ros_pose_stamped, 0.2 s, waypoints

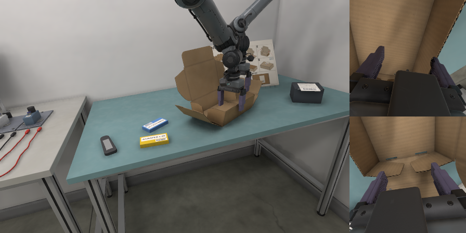R 380 -124 91, 1 0 -100, 100 0 1, 94. L 325 21 55, 1 0 -100, -100 -1 -1, 94. Base. Camera -117 733 408, 69 -58 -43, -68 -73 -10
right_pose: {position: {x: 0.3799, y: -0.1235, z: 0.0911}, orientation: {x: 0.706, y: 0.709, z: 0.005, w: 0.002}}
right_gripper: {position: 0.0940}
left_pose: {position: {x: 0.3254, y: 0.0207, z: 0.0555}, orientation: {x: -0.711, y: 0.704, z: -0.003, w: 0.002}}
left_gripper: {position: 0.0940}
base: {forward: 0.0000, left: 0.0000, turn_left: 0.000}

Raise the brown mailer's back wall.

right_pose: {position: {x: 0.3766, y: -0.1241, z: 0.0864}, orientation: {x: 0.706, y: 0.709, z: 0.001, w: -0.002}}
left_pose: {position: {x: 0.3251, y: 0.0317, z: 0.1017}, orientation: {x: -0.732, y: 0.681, z: 0.003, w: -0.001}}
left_gripper: {position: 0.0540}
base: {forward: -0.0001, left: 0.0001, turn_left: 0.000}
